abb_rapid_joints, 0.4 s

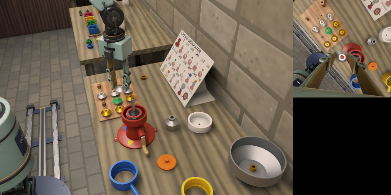R joints -2 28 125 2 27 -45, 624 29 253, 0 2 -100, 71 -71 -2, 55. Torso joints 161. Camera 487 -977 974, 20 76 -62, 96 -28 -4
MoveAbsJ [-2.3,28.0,125.4,2.1,26.9,-44.6], vmax, fine, tool0;
g_MoveTo 54.5;
Set_torso [161.3];

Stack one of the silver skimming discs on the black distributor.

MoveAbsJ [4.4,28.6,120.5,-0.1,31.1,-49.2], vmax, fine, tool0;
g_MoveTo 52.5;
